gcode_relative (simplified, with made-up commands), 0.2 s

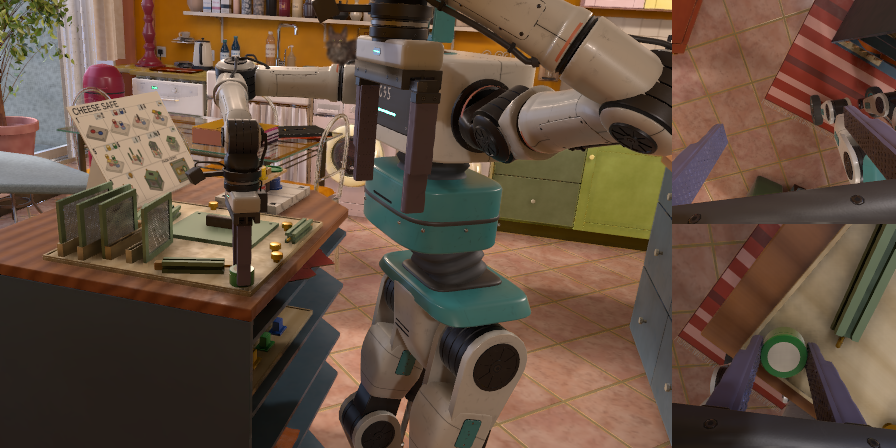R 392 -53 889, 0 0 -100, -7 -100 0, 46. L 310 370 1170, 0 0 -100, 0 -100 0, 128. Base. Camera 618 1008 1356, -34 -88 -32, -94 34 5

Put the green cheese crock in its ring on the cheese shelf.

T1 G91 G1 X-0.5 Y-1.3 Z13.0 A0.0 B0.0 C0.0 S37.3
